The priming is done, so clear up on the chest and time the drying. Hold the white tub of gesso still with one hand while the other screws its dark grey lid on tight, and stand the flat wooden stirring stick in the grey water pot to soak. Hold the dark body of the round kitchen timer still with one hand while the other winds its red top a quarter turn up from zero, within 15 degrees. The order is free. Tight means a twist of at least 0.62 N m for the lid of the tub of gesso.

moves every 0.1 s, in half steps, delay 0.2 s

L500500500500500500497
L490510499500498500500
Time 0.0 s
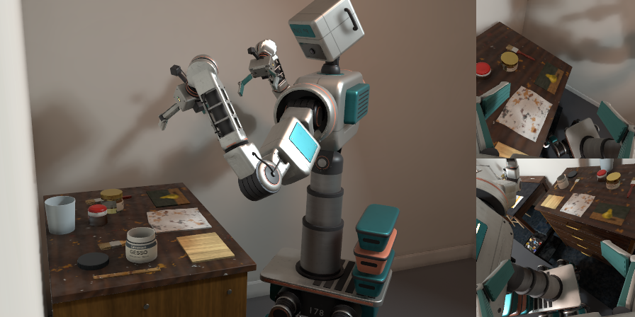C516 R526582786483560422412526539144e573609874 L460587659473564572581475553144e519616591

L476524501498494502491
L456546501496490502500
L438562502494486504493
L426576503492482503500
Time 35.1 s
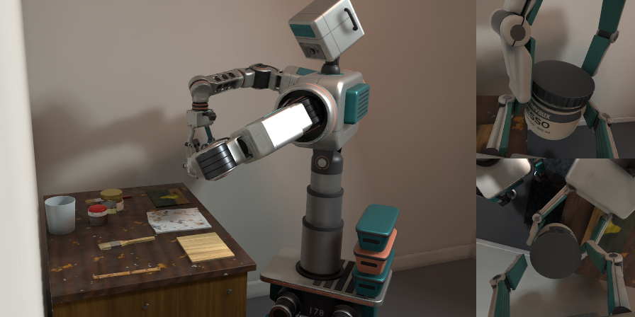C516 R469641755500600500432500427091e529570813 L468654756492529595600500509087e488610614

R502500500500500500490
R500500500500502500490
R500502500500512500490
R500502500500524500500
R500502500500540500500
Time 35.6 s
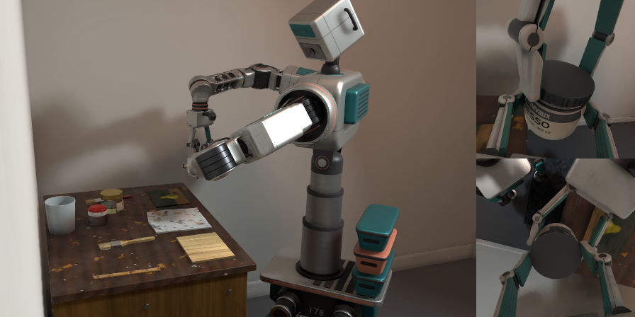C516 R469641755500600500432500427085e529570813 L468654756492529595600500509087e488610614

R500502500500558500500
R500502500500586500500
R500502500500612500500
R500502500500628500500e498520504
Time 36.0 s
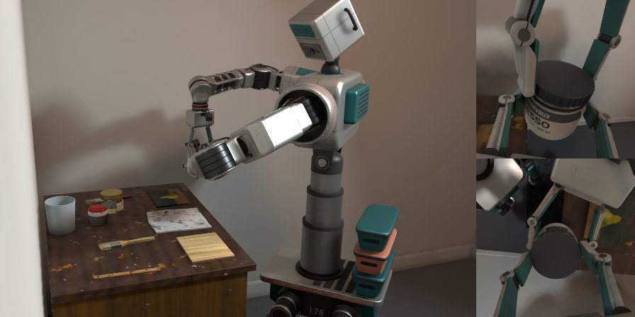C516 R469641755500600500418500443085e529570813 L468654756492529595600500509087e487609614

R500502500500634500500
R502502500500636500500
R502502500500636498500
R502500500500636498500 L498498500500498498500
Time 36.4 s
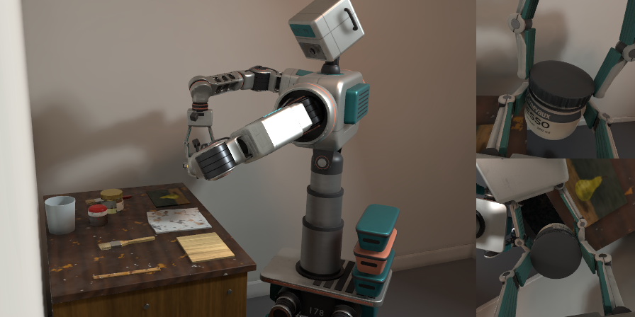C516 R468641754500600500401500511085e529573814 L469654756492529595600500508087e487609614

R502500500500636498500e498526502
R502500498500636498500
R504502498500636498500 L496500498
R504502498498636498500
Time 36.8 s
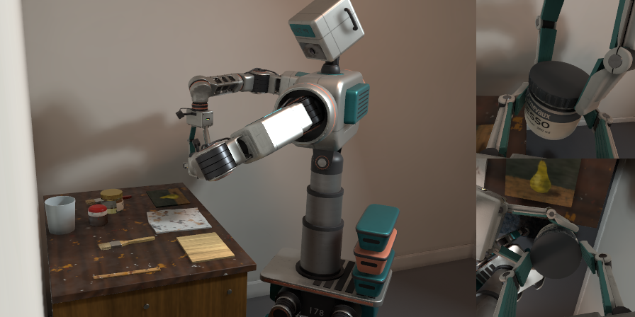C516 R468641755500600500441500581085e528576814 L469654756492529595600500509087e488610614

R504500498498636498500
R504500496498636498500
R504498496500636498500
R504500496498636498500e496530494
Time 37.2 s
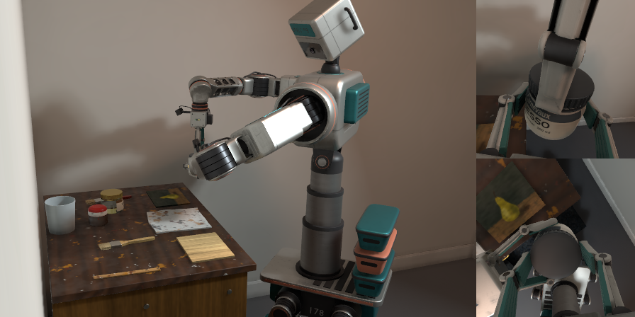C516 R468642755500600500531500595085e528581814 L469654756492529595600500509087e488609614

R502498496498636498500
R502500496498636498500
R502498496498636498500
R502498494498634500500
